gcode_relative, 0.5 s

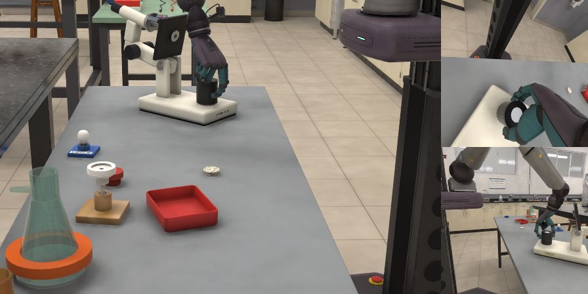R 437 -244 84, 17 -23 -96, -57 77 -29, 52, tips 15 13 124, 24 80 125, 6 80 125, -10 43 56, -22 42 51. Camera 786 1500 529, -20 -92 -33, -98 21 1

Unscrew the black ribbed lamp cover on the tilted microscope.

G91 G1 X0.3 Y1.2 Z0.2 A0.0 B0.3 C-23.3 S71.0
M100 (thumb) -0.2 -19.6 1.0
M100 (index) 0.7 14.4 1.0
M100 (middle) -0.2 17.5 1.1
M100 (ring) -0.2 -1.4 4.0
M100 (little) -0.6 -0.6 2.6
